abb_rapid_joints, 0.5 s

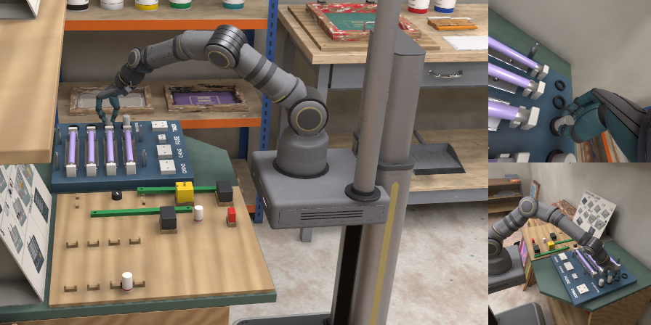R joints 6 47 -41 81 57 32 -39, 556 -302 63, -1 1 -100, 86 -50 -1, 12, tips 11 27 104, 18 51 105, 3 53 105. Torso joints 524. Base. Camera 558 1709 969, -18 -87 -46, -98 17 5
MoveAbsJ [5.8,47.4,-40.8,80.9,57.1,31.7,-39.0], vmax, fine, tool0;
g_MoveTo 12.4;
Set_thumb [11.2,27.2,104.1];
Set_index [18.5,51.2,105.0];
Set_middle [2.7,53.2,104.9];
Set_torso [524.5];
Set_base [0.0,0.0,0.0];

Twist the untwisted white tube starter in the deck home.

MoveAbsJ [-12.0,71.2,-73.0,68.2,44.3,51.1,37.5], vmax, fine, tool0;
g_MoveTo 0.5;
Set_thumb [17.5,47.1,95.9];
Set_index [16.8,39.3,99.8];
Set_middle [3.4,45.7,101.8];
Set_torso [523.7];
Set_base [-0.1,0.1,0.0];
